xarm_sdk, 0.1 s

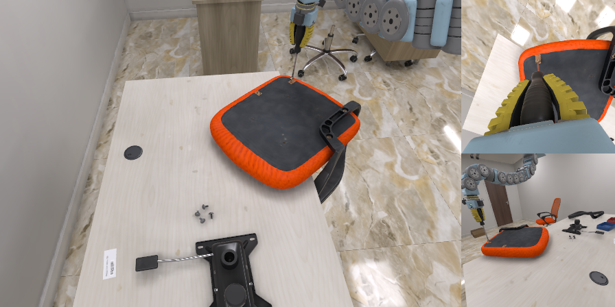R 797 -69 255, 0 0 -100, -89 -46 0, 18. Base. Camera -20 592 854, 57 -25 -78, -43 -90 -2
arm.set_servo_cartesian([796.9, -68.9, 255.0, -180.0, -0.3, -62.5])
arm.set_gripper_position(164)
base.move(0.0, 0.0, 0.0)

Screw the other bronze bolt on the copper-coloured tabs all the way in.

arm.set_servo_cartesian([796.9, -68.9, 253.0, -179.9, -0.2, -62.5])
arm.set_gripper_position(40)
base.move(0.0, -0.1, 0.0)
